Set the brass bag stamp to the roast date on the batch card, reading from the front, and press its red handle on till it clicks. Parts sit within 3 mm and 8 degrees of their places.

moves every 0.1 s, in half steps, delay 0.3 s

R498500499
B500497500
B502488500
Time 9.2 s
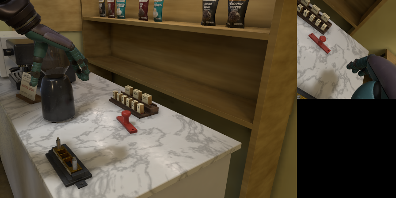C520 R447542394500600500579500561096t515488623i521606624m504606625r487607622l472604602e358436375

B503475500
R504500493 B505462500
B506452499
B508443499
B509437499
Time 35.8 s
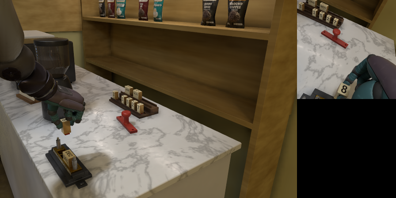C520 R448574395481595524579500561008t515530624i515561625m506544567r490541559l478541554e444450320

R497538497e545546510
Re523526507
R499508497
hold
hold
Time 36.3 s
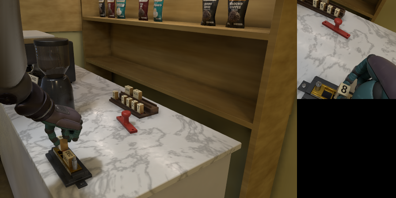C520 R447585392481595524579500561008t515530624i515561625m506544567r490541560l479541554e457461319

hold
hold
hold
R498500499
R497500501
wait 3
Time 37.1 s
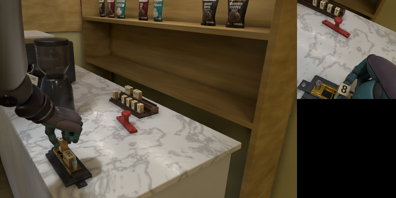C520 R447585392481595524579500561008t515530624i515561625m506544567r490541559l478541554e459463319

hold
R499500497
R501504498502502501500
R501508498
R501512498
R500512500500502500500
R498514499
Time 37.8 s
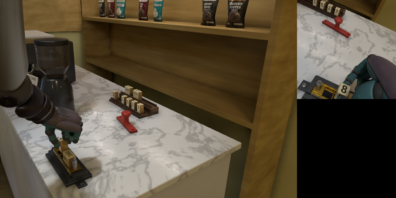C520 R447586393481595524579500561008t515530624i515561625m506544567r490541560l479541554e459463320

R498512499
R499512497
R499512497
R499514497
R498514499
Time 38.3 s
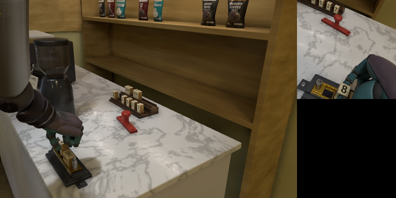C520 R447589393481595525580500560008t515530624i515561625m506544567r490541560l479541554e462467320

R498514499
R498512499
R499512497
R499508497
hold
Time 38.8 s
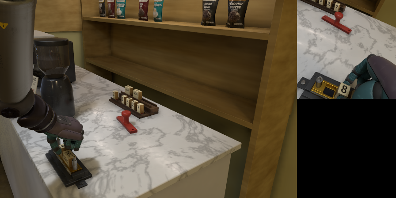C520 R447591393481595525580501560008t515530624i515561625m506544567r490541560l479541554e465470321

hold
hold
Rt500504499i501497499
Rt500501500i500499500
Rt500499500i500501500
Rt500496500i499503500
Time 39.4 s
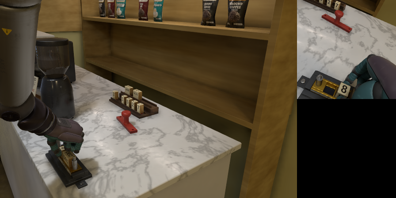C520 R447593393481595525580500560008t515530624i515561625m506544567r490541559l478541554e466472321

Rt500494500i499506500
Rt500494500i499508500m500500502r500500502l500500502
Rt500498500i500505500m500501504r500498503l500500503
Rr500498503
R498496499m500500502r500500502
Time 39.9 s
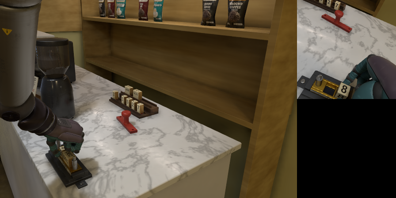C520 R447593393481595525580500560016t515525624i515566626m506544567r490541560l478541554e466472321

R498486499m500500502r500500502l500500502
R498470499m500500502
R499442497m500500502r500500502
R501418503m500500502l500499501
R509410524r500501502l501499501
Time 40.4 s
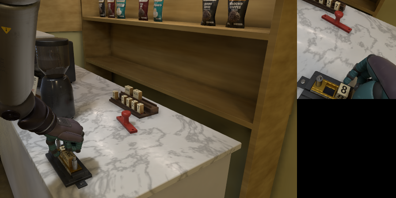C520 R447592393481595525580500560019t515524624i515570626m506544571r490539564l478540558e466472321

R521418553m500499501r500501501l501499501
R538444586m500499501
R547470609
R554488620
R557496625
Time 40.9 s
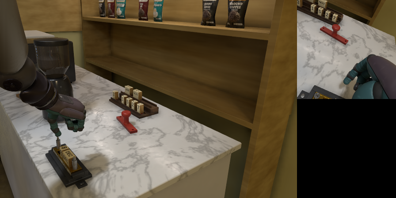C520 R449577397481595525580500560018t515524624i515570626m506544574r490540566l479539559e450455321

R557498625e501518597
R557498625
R555498623
R557498623
R555498623
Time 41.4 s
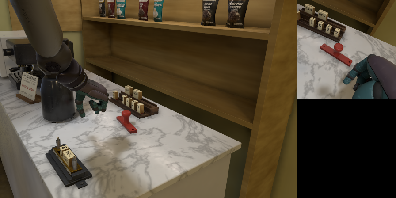C520 R461575422481595525580501560018t515524624i515570626m506543574r490540566l479539559e447453339

R557498623
R557496623
R557496625
R556494627
R554494626
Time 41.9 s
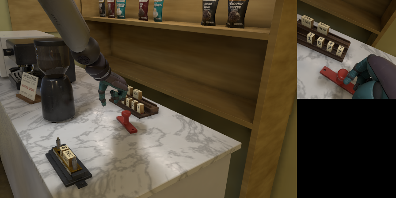C520 R472576447480595524580501560018t515524624i515570626m506543574r490540566l479539559e441458361

R557494625
R555498618501498498500
R549512604
R537526581
R524536550
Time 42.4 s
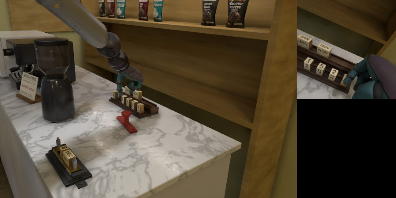C520 R484575473480595524580501560018t515524624i515570626m506543574r490540566l479539559e424471389

R514534523
R506522506
hold
hold
R499500496
